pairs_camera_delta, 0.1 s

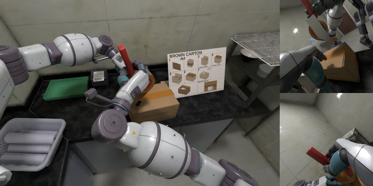R -42 -100 524, -26 -60 75, 92 -38 1, 16, tips 17 41 153, 28 76 154, 5 78 155. L -50 -75 808, 38 69 62, -69 -23 68, 115, tips 22 11 152, 31 -120 156, 5 -128 154. Base. Head 20 46. Camera 700, 0 -70 -72

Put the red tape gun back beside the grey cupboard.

R: position x=+58 y=-9 z=+7 rotation rx=-1.4 ry=-1.4 rz=+0.7 grip=-15 thumb thumb_x=+4 thumb_y=+33 thumb_z=-13 index index_x=+1 index_y=-22 index_z=-9 middle middle_x=+1 middle_y=-9 middle_z=-3 | L: position x=-7 y=-35 z=-12 rotation rx=+0.7 ry=-1.9 rz=-0.9 grip=+4 thumb thumb_x=+0 thumb_y=+2 thumb_z=+0 index index_x=-1 index_y=-9 index_z=-3 middle middle_x=+0 middle_y=-2 middle_z=+0 | base forward=+0 left=+0 turn_left=+0.0
